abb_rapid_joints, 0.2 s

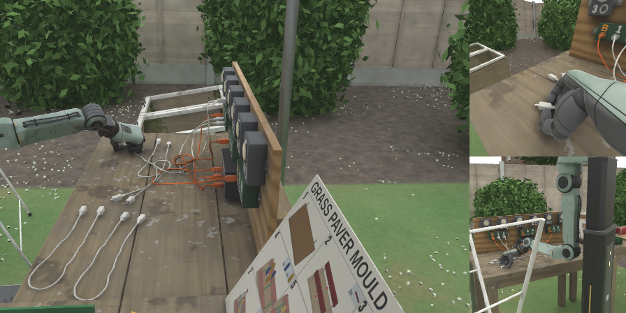R joints 8 -9 104 27 -52 7, 555 62 -1, 16 50 -85, 98 -22 5, 8, tips 23 37 128, 24 75 131, 8 52 90, -13 48 80. Torso joints 659. Base. Camera -85 -1376 613, 58 72 -38, 79 -62 3
MoveAbsJ [7.6,-8.6,103.5,27.2,-52.3,6.5], vmax, fine, tool0;
g_MoveTo 7.5;
Set_thumb [23.4,37.0,128.1];
Set_index [24.1,74.8,130.9];
Set_middle [8.1,52.4,89.9];
Set_ring [-13.5,48.5,79.7];
Set_torso [658.9];
Set_base [0.0,0.0,0.0];

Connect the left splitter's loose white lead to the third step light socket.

MoveAbsJ [7.5,-8.5,103.1,27.2,-51.8,6.4], vmax, fine, tool0;
g_MoveTo 3.0;
Set_thumb [22.4,40.0,129.1];
Set_index [24.1,69.8,130.9];
Set_middle [8.1,53.0,89.4];
Set_ring [-13.5,48.5,79.9];
